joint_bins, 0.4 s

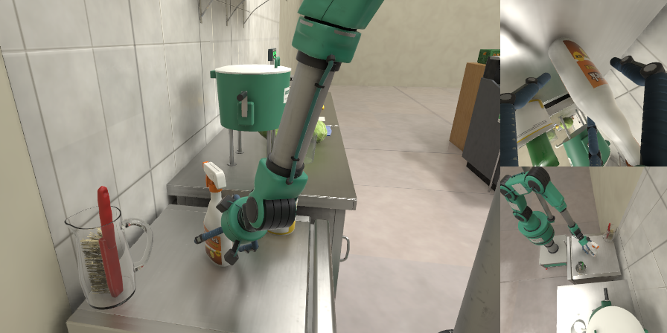R joints -70 16 47 102 35 -39 -13, 384 644 24, 58 53 -62, -69 72 -3, 128. Torso joints 186. Camera -356 419 522, 91 18 -37, 19 -98 -1

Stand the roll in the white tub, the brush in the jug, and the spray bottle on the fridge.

120 109 127 148 138 127 126 255 128
